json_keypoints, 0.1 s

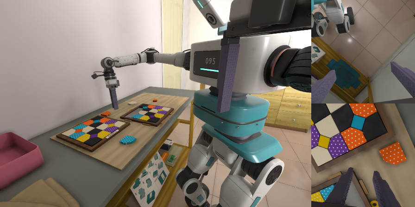R 469 -421 877, -2 14 -99, 8 -99 -14, 46. L 321 300 1081, 0 0 -100, 0 100 0, 128. Base. Camera 534 411 1180, -35 -87 -34, -92 38 -4
{"right": {"points": [471.4, -437.6, 996.1, 466.4, -388.2, 881.9, 471.6, -453.6, 872.6]}, "left": {"points": [321.1, 300.1, 1200.7, 321.2, 374.0, 1080.7, 321.5, 226.0, 1080.8]}, "base": [0.0, 0.0, 0.000]}

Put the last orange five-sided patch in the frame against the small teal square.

{"right": {"points": [509.6, -473.0, 989.8, 489.2, -426.0, 876.4, 515.2, -486.1, 866.1]}, "left": {"points": [321.4, 300.1, 1201.2, 321.4, 374.0, 1081.1, 321.6, 226.0, 1081.2]}, "base": [0.1, -0.1, 0.000]}
